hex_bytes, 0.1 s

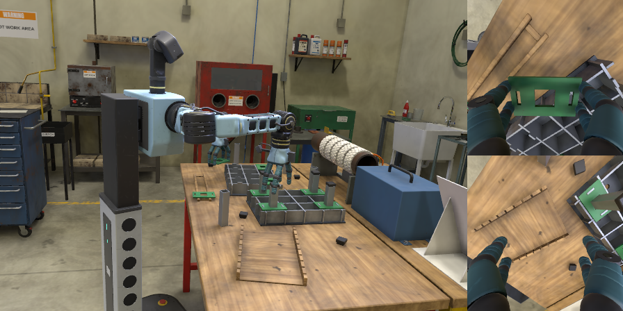R 172 405 1190, 0 100 0, 52 0 86, 112, tips 19 -64 131, 19 64 131, -19 64 131, -19 -64 131. L -48 510 1837, -1 100 0, 61 1 79, 95, tips 19 55 131, 19 -56 132, -19 -56 132, -19 55 132. Base. Camera 619, 1 25 97, 100 -6 0

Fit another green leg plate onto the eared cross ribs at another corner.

8008008008008008000008008008008008008008008008008008008007C88897FF7FD7E9729488800800800800800800800800800800800800800800800
